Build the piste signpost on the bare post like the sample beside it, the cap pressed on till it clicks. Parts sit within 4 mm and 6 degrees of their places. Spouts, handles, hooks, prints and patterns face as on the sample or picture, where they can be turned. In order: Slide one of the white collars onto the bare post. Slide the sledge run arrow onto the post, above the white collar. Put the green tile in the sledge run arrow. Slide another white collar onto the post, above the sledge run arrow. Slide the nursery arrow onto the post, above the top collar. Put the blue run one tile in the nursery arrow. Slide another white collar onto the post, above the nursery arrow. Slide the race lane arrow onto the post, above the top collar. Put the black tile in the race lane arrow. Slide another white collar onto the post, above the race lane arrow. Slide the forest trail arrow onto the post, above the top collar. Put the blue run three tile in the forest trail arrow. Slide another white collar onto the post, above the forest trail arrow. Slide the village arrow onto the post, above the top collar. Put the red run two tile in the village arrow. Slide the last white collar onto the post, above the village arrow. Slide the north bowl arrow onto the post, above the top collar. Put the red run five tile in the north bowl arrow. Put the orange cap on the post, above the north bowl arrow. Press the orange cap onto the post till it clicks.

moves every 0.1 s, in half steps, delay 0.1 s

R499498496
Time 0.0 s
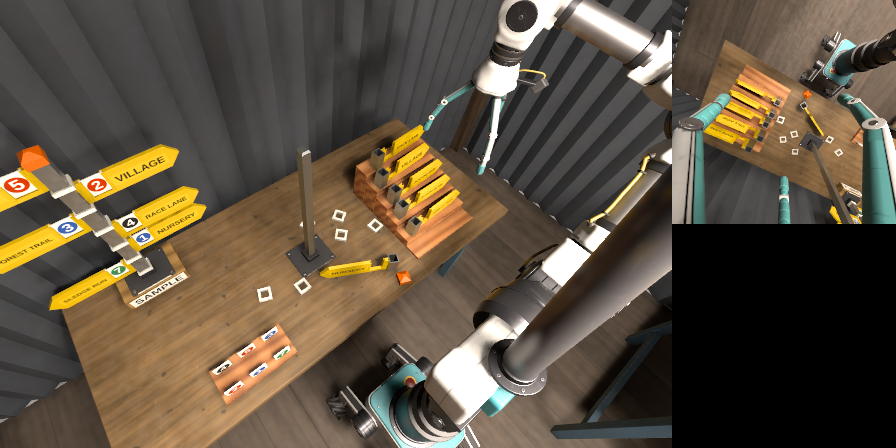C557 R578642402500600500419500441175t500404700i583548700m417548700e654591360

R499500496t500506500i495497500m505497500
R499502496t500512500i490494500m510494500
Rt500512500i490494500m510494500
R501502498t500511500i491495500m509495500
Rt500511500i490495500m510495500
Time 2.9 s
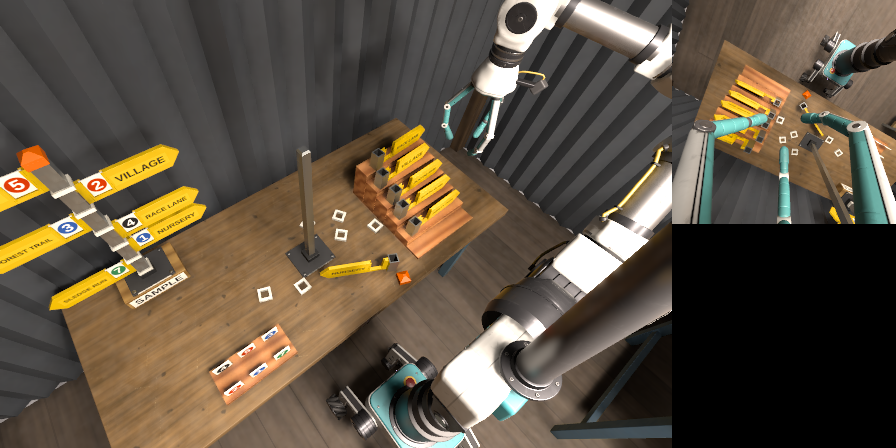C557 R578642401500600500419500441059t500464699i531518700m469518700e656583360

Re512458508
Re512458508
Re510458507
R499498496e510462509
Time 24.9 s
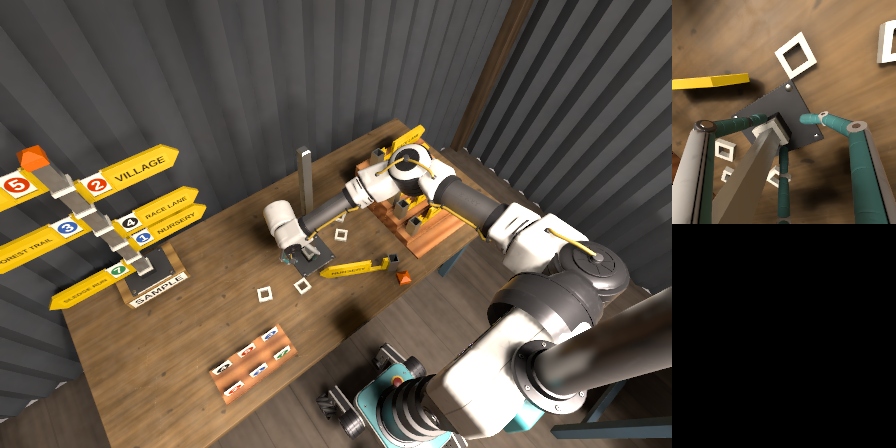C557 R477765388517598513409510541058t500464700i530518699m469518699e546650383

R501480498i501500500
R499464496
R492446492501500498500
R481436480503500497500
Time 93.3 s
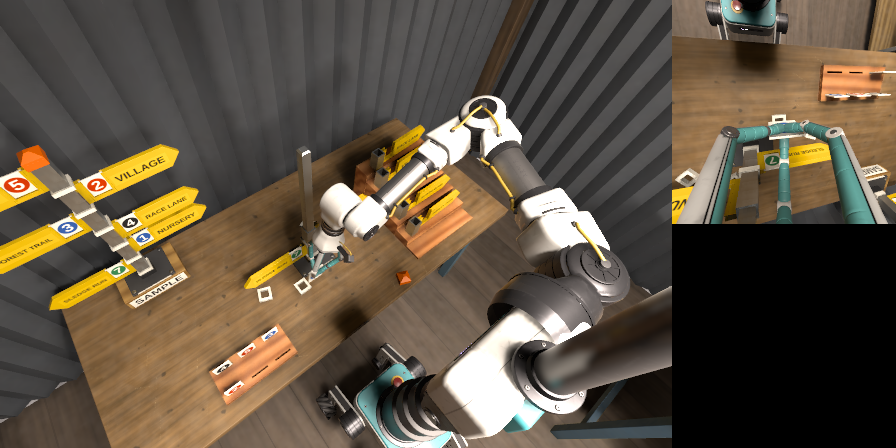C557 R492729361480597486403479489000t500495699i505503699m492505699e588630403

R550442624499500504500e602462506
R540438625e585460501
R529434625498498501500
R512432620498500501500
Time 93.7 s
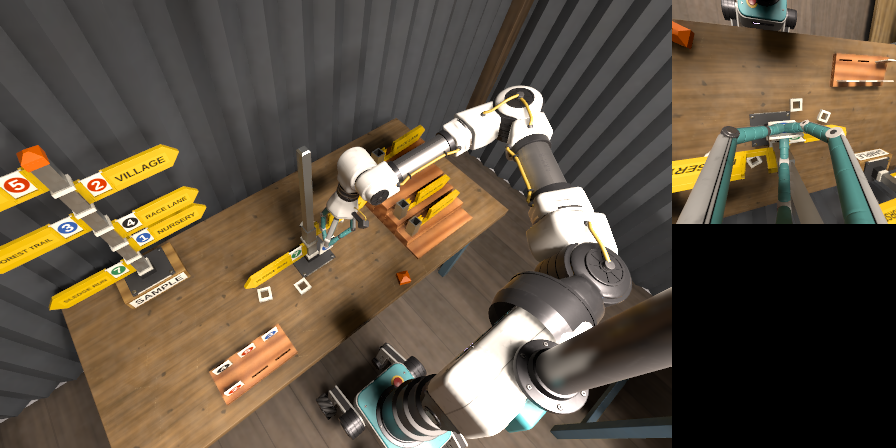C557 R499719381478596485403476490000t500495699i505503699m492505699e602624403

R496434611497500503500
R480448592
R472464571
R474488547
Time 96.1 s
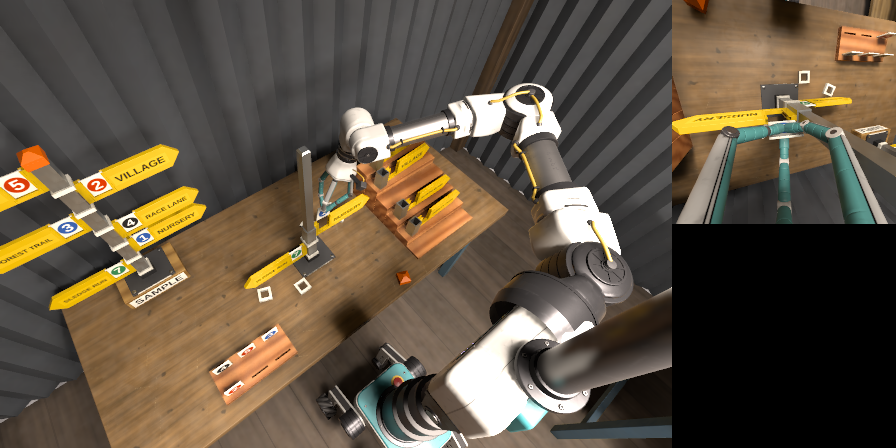C557 R496714400473595486404472492000t500495699i505503699m492505699e604624403

R501512498
R502508501
R504504501502500499500
R499504496506500493500
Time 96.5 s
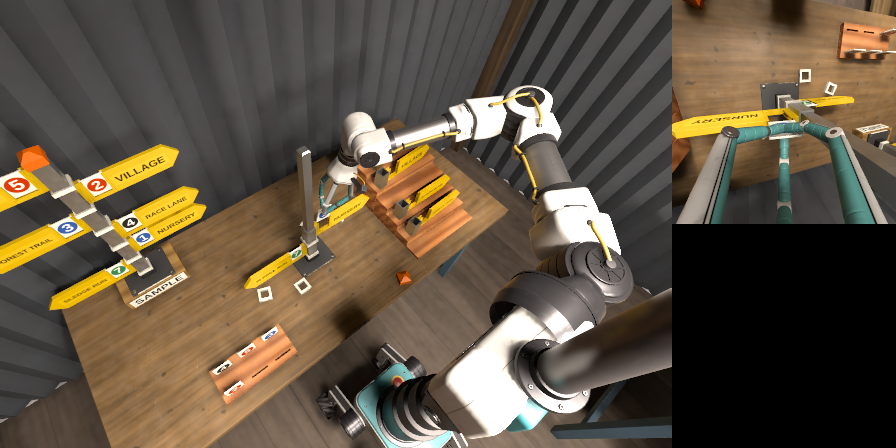C557 R496716401473595486404471492000t500495699i505503699m492505699e605625403

R494506492510500488500
R489506489513500483500
R489508489513500485500
R492510492510500488500
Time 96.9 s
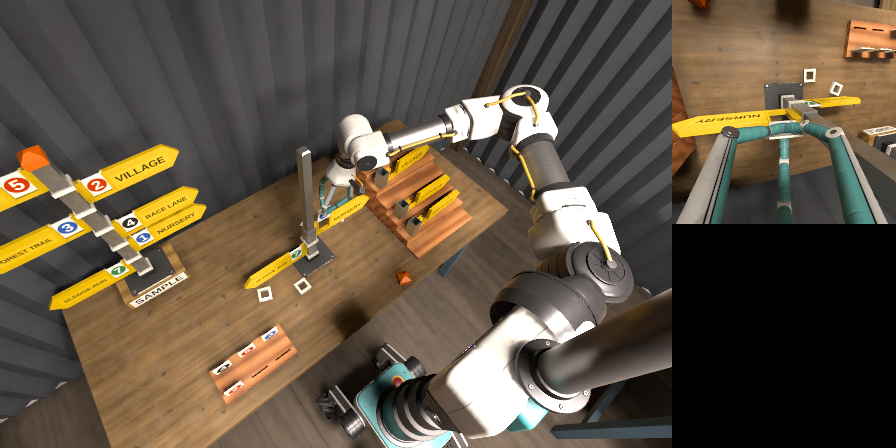C557 R495718400478597490403478491000t500495699i505503699m492505699e599624403

R494512492
R497512495
R497514495
R499514498
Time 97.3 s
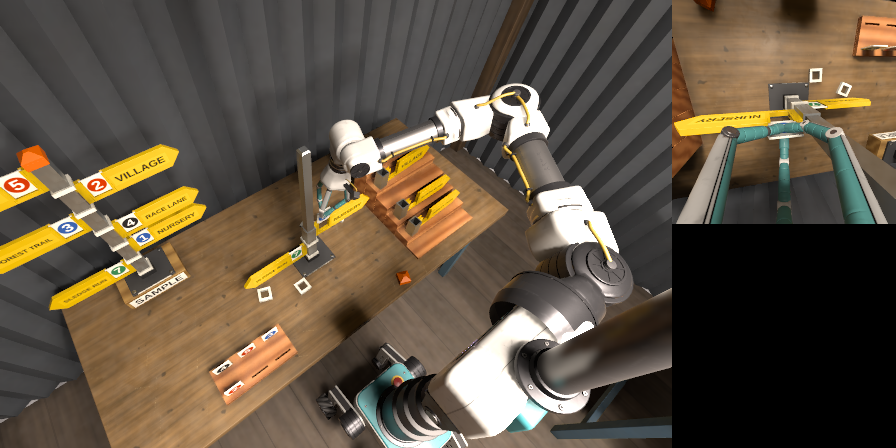C557 R495720400482598493402482490000t500495699i505503699m492505699e596624403

R499514498
R499514498
R499514498e500504500
R499514498e500504500
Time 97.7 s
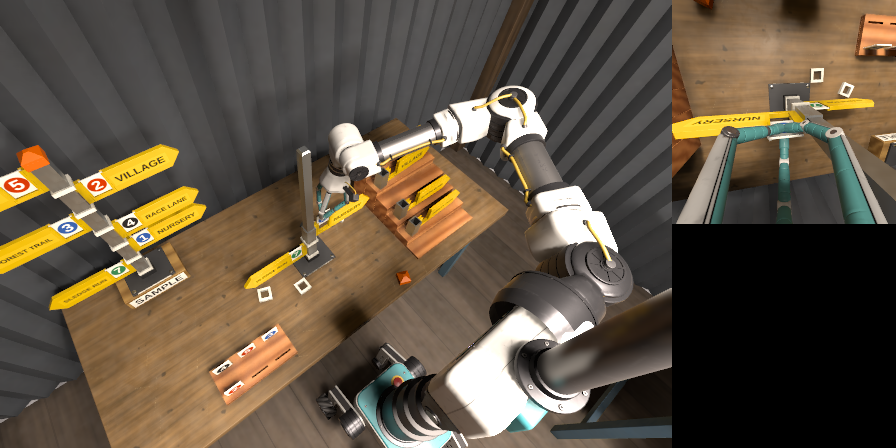C557 R495722400482598493402482490000t500495699i505503699m492505699e596626403

R499512498m516489493e500504500
R499512498e500508500
R501514496e500506500
R501514496e500510500
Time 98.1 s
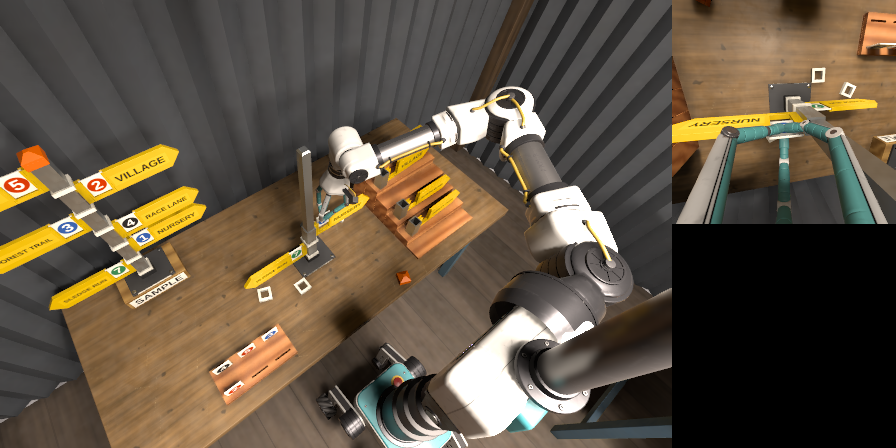C557 R495725400482598493402482490000t500495699i504503699m492505699e595626403

R501514496e502512501
R499514498e502514501
R499514498e500508500
R499514498
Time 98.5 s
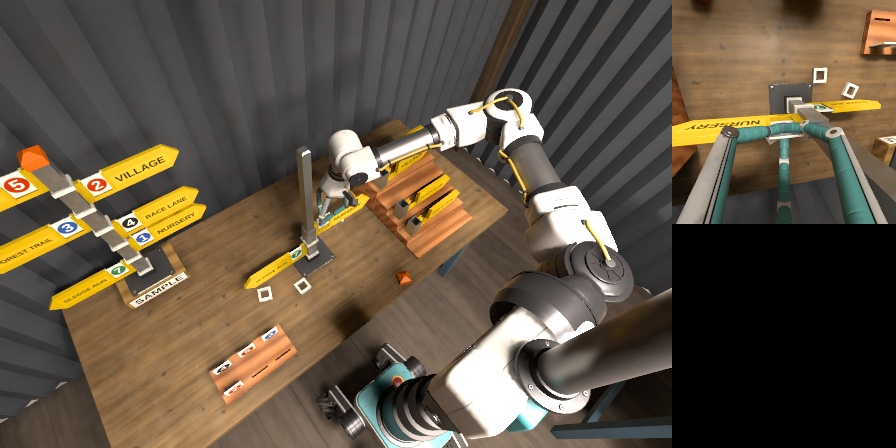C557 R495727400482598493402482490000t500495699i504503699m492505699e595628403

R499514496
R499514496500500500500
R499512498
R499508498
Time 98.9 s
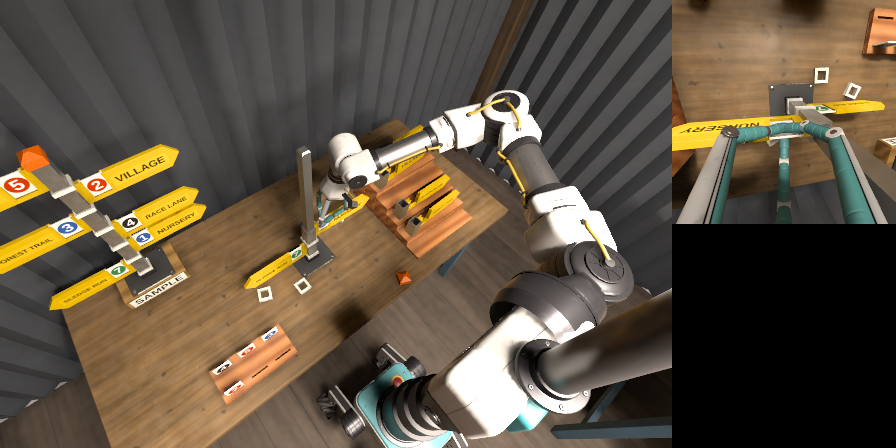C557 R495730400482598493402482490000t500495699i504503699m492505699e594629403

hold
hold
Rt500509497i489494495m513491495
Rt500503499i496498498m505497498
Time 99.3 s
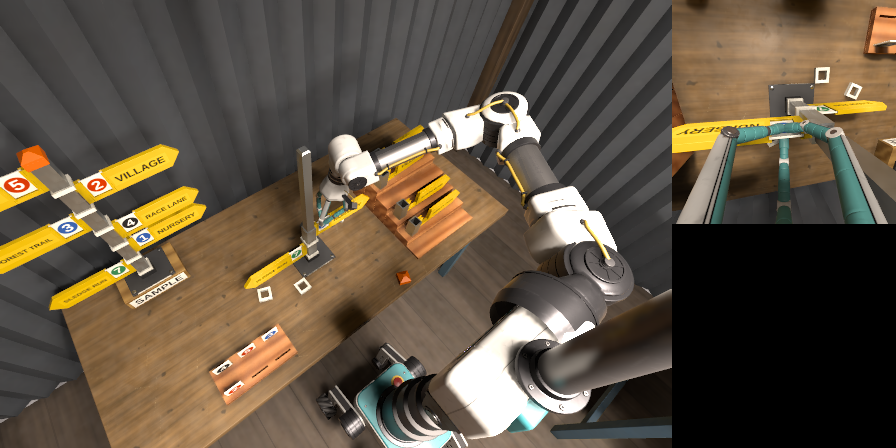C557 R494731400482598493402481490000t500495699i504503699m492505699e594629403

Rt500499500i501500500m499500500
Rt500499500i501501500m499501500
Rt500498500i501501500m499501500
Rt500498500i502501500m499501500
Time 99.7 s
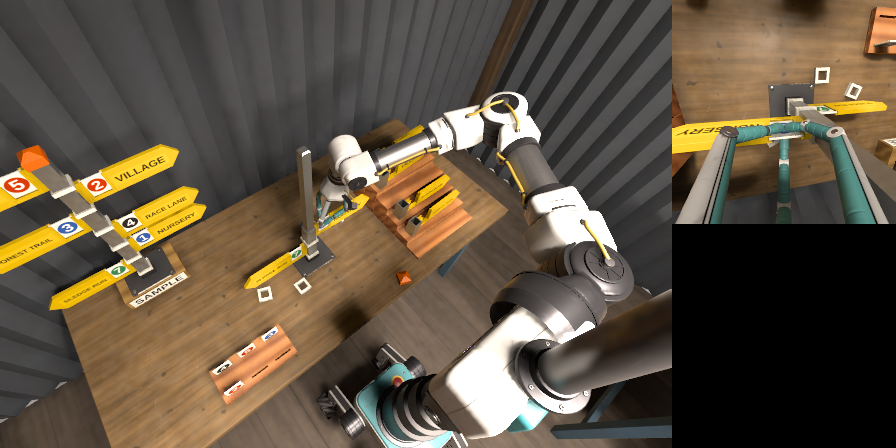C557 R495731400482598493402481490005t500493699i506504699m490506700e594629403

Rt500494500i505503500m496502500
Rt500493500i506504500m495502499
Rm497501500
Ri503502501m500499500
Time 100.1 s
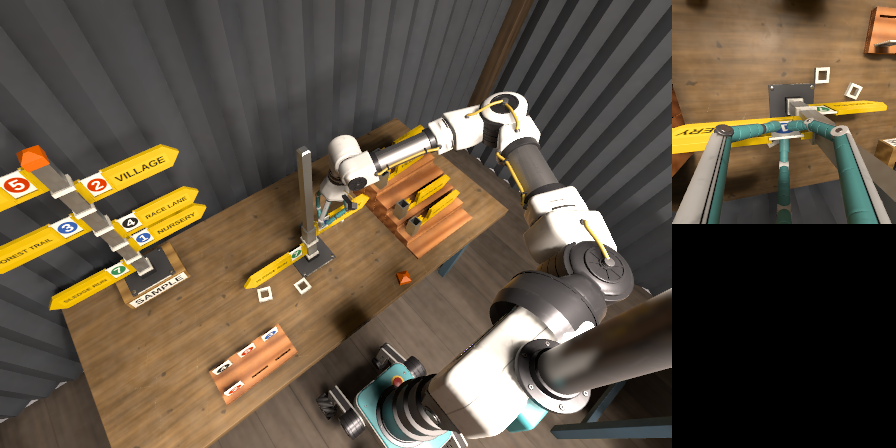C557 R494731400482598493402481490017t500486699i512507699m485508699e594629403

Rt500499500m501499500
Rm501500500
R501494498
R501484498
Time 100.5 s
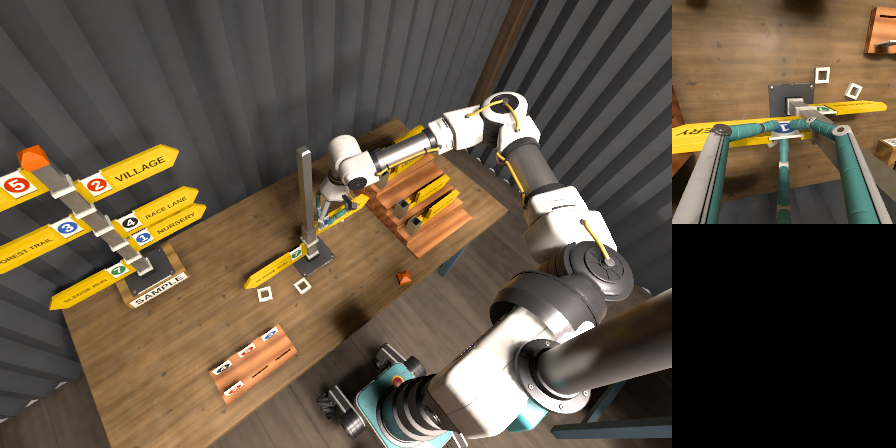C557 R494731400482598493402481490018t500485699i513508700m486508699e594629403

R501470498t500497501i502501500m498501500
R502458499t500491501i507504500m493504500
R505452504500502500500t500486500i512507500m489507500
R520454518499510498500t500484500i515508500m486508500
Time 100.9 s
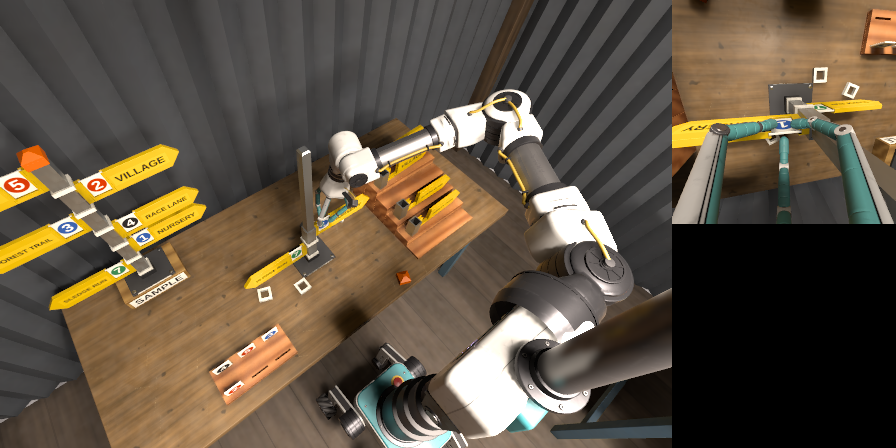C557 R495726400482598493402481491033t500476700i520512700m480511699e596627403

R537460539497520495500t500488500i511506500m489506500
R551468570496538493500t500493500m493504500e539484501
R556474597494554490500e531484500
R544484616493566488500e513490499
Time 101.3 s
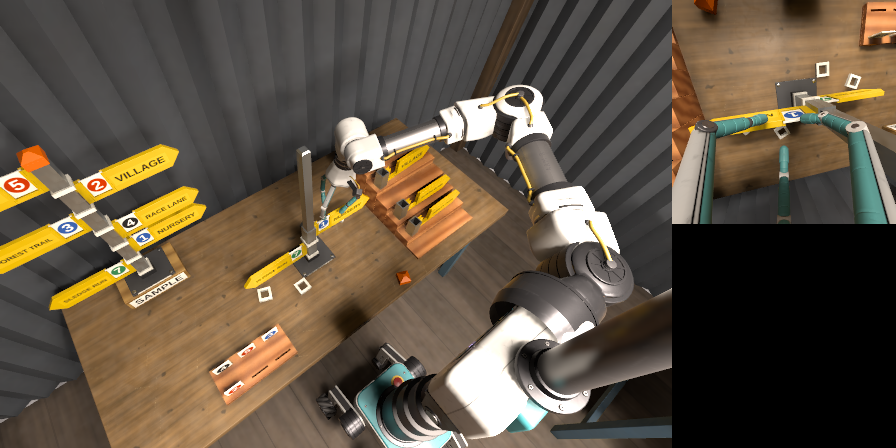C557 R501721409484599494401484507058t500464700i531518700m469518700e601624403

R524492627493572488500e484498500
R496510626495574488500e446512499
R474532613495574488500e420526496
R460564589497574489500e400538493
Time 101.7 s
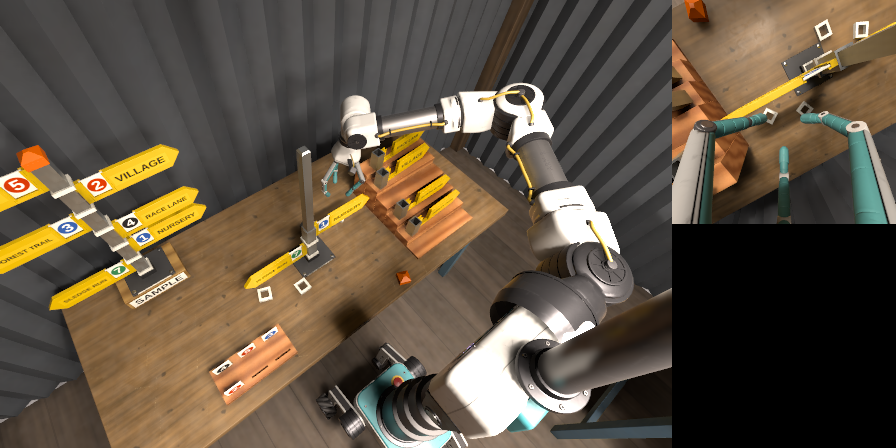C557 R503722429488599495411492545059t500464700i531518700m469518700e596625403

R459590563497576489500e399556488
R471614537499580487500e409566485
R485628517499582487500e428574482
R500632500501582490500e446574485
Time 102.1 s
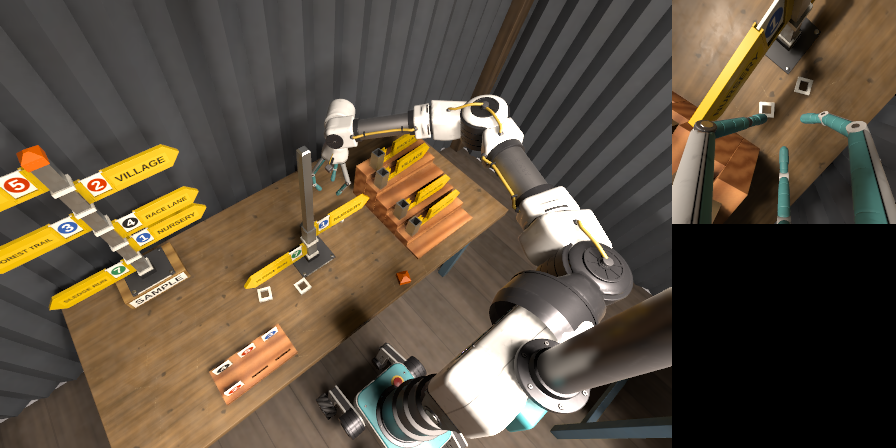C557 R499738437494600497437499578059t500464700i531518700m469518700e581633401

R511628491503580490500e461570485
R516616486502570492500e471564486
R519600485502556492500e477556485
R514574487504536495500
